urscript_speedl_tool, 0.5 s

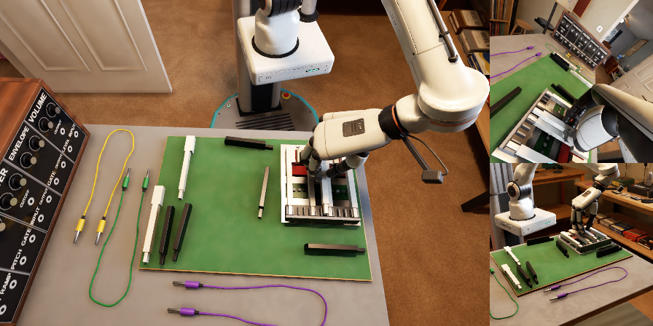R 173 606 304, -3 100 4, -99 -3 10, 7, tips 21 51 177, 34 79 179, 9 80 178, -14 60 80, -31 59 72. Camera 1545, -2 88 48, 100 3 0

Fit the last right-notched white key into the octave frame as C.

speedl(in_tool([0.000, -0.001, 0.008, 0.00, 0.00, 0.00]), a=5)
rq_move(255)
set_thumb([0.004, 0.000, 0.000])
set_index([0.000, 0.000, 0.000])
set_middle([0.000, 0.000, 0.000])
set_ring([0.000, 0.000, 0.000])
set_little([0.000, 0.000, 0.000])
